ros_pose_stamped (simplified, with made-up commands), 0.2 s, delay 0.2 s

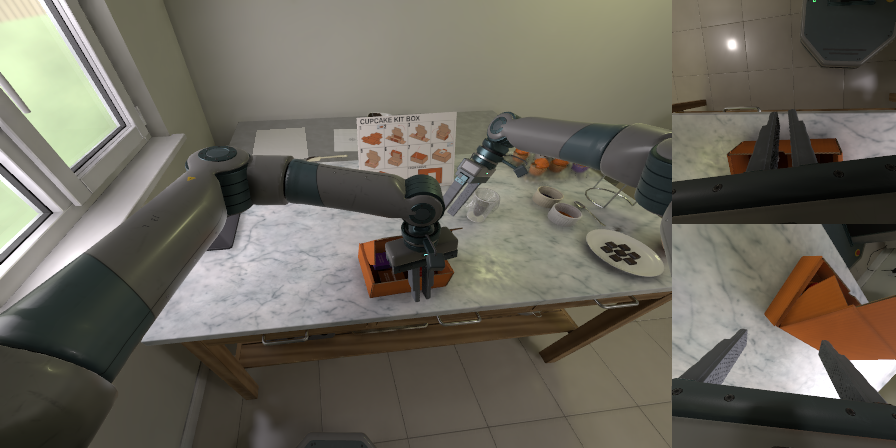R 707 -323 1063, -17 38 -91, -58 71 40, 105. L 445 -194 1050, -12 -20 -97, -20 96 -18, 14. Base. Camera 141 -2 1578, 71 1 -71, 1 -100 0
right_pose: {position: {x: 0.7074, y: -0.3229, z: 1.0629}, orientation: {x: 0.318, y: -0.924, z: -0.210, w: 0.020}}
right_gripper: {position: 0.1046}
left_pose: {position: {x: 0.4447, y: -0.1943, z: 1.0495}, orientation: {x: 0.096, y: -0.988, z: 0.096, w: 0.071}}
left_gripper: {position: 0.0140}
base: {forward: 0.0000, left: 0.0000, turn_left: 0.000}

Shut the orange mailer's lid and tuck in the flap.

right_pose: {position: {x: 0.7106, y: -0.2134, z: 1.0614}, orientation: {x: 0.345, y: -0.908, z: -0.228, w: 0.072}}
right_gripper: {position: 0.1201}
left_pose: {position: {x: 0.4418, y: -0.2583, z: 1.0339}, orientation: {x: 0.105, y: -0.970, z: 0.129, w: 0.179}}
